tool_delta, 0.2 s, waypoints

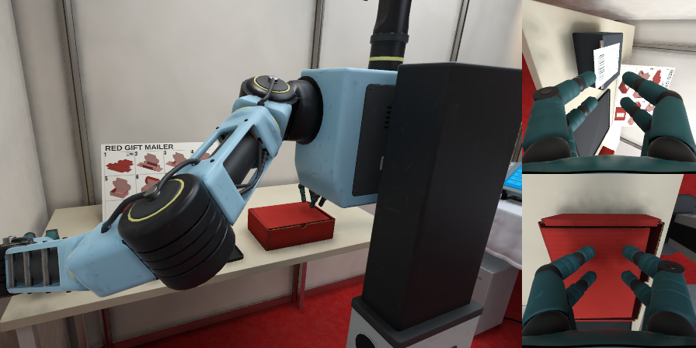R 193 374 965, 0 100 -1, 41 0 -91, 31, tips 18 -23 131, 19 23 131, -19 24 131, -19 -25 131. L -431 364 551, -39 44 81, -20 -90 39, 30, tips 19 23 131, 19 -23 131, -19 -23 132, -19 23 131. Base. Camera 1273, 1 28 96, 100 -4 0

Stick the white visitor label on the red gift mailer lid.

R522463492501501499490t500505500i500494500m500495500r500505500 L499472516471501501499t500498500i500501500m500501500r500499500 B501501500
